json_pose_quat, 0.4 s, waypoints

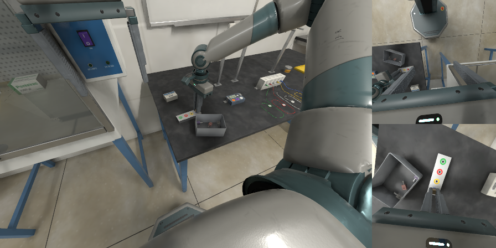R 546 -297 37, 0 0 -100, 99 16 0, 11. L 442 3 322, 0 0 -100, 0 100 0, 128. Camera 126 -35 480, 60 -28 -75, -43 -90 0
{"right": {"position": [0.546, -0.297, 0.037], "rotation": [0.001, -0.648, -0.762, -0.001], "gripper": 0.011}, "left": {"position": [0.442, 0.003, 0.322], "rotation": [0.001, 0.000, -1.000, -0.001], "gripper": 0.128}}

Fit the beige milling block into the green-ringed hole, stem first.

{"right": {"position": [0.545, -0.296, 0.039], "gripper": 0.000}, "left": {"rotation": [0.000, 0.000, -1.000, 0.000]}}
